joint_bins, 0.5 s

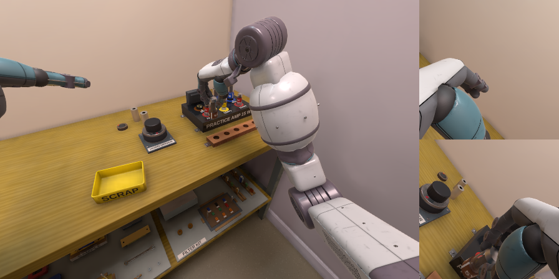R joints 84 21 -14 117 36 -103 -6, 783 -170 161, 30 -11 -95, 80 57 19, 19, tips 21 39 153, 34 78 155, 8 77 154. L joints 92 49 -34 144 15 -106 133, 690 210 298, 85 -40 -34, -44 -90 -5, 119, tips 21 13 152, 30 -130 154, 6 -130 154. Torso joints 273. Base. Head -14 38. Camera 263 -21 415, 77 -20 -61, -25 -97 0

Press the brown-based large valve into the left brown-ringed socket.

154 125 132 70 183 144 61 9 128 128 128 128 128 128 128 128 128 128 128 128 128 128 128 128 255 128 128 128 128 128 128 128 128 128 128 128 128 128 128 128
